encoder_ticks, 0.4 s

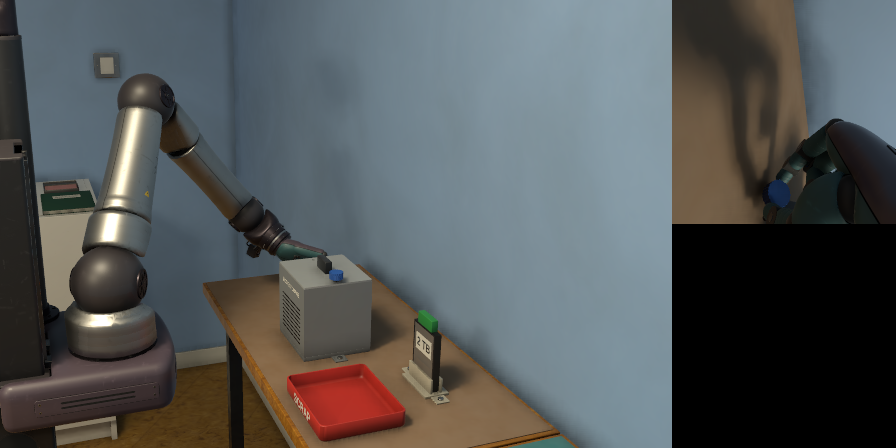R joints -65 44 -24 99 -52 53 69, 486 198 861, 0 -70 -71, 100 -1 0, 10, tips 15 30 124, 16 65 125, 7 45 62, -10 43 56, -22 42 51. Torso joints 611. Camera -39 -1246 1493, 35 89 -29, 93 -36 1
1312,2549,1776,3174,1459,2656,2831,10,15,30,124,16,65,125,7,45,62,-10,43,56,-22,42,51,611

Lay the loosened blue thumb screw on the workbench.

1311,2548,1776,3177,1456,2652,2831,10,15,28,124,16,67,125,7,45,62,-10,43,56,-21,41,51,611
